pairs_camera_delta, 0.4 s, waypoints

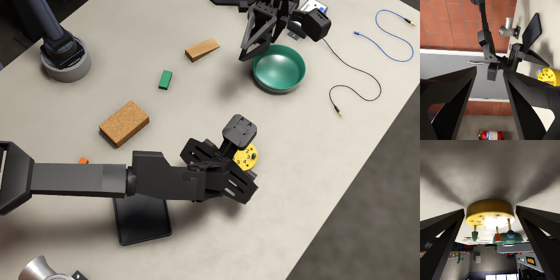R 46 47 851, 34 -10 93, -79 -57 23, 66. L 66 -162 772, -48 79 -39, -4 43 90, 34. Camera 807, 4 -43 -90

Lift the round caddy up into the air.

R: position x=+6 y=-5 z=+3 rotation rx=-0.1 ry=+0.0 rz=+0.2 | L: rotation rx=+0.0 ry=+0.0 rz=+0.0
